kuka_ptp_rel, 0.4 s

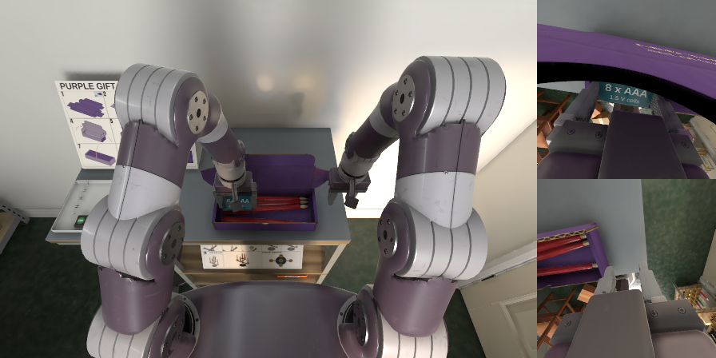R joints 3 30 6 121 1 23 -4, 401 -205 117, 0 1 -100, 0 -100 -1, 40. L joints -16 35 8 116 0 22 16, 405 90 94, 0 0 -100, -1 -100 0, 85. Torso joints 707. Base. Head 0 55. Camera 15 -2 772, 57 0 -82, 0 -100 0

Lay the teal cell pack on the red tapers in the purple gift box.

R: PTP_REL {A1 0.08, A2 0.03, A3 -0.02, A4 -0.05, A5 0.06, A6 0.05, A7 -0.13}
R: GRIP(40.7)
L: PTP_REL {A1 -0.85, A2 1.29, A3 0.43, A4 -0.76, A5 0.00, A6 -0.94, A7 0.84}
L: GRIP(77.6)
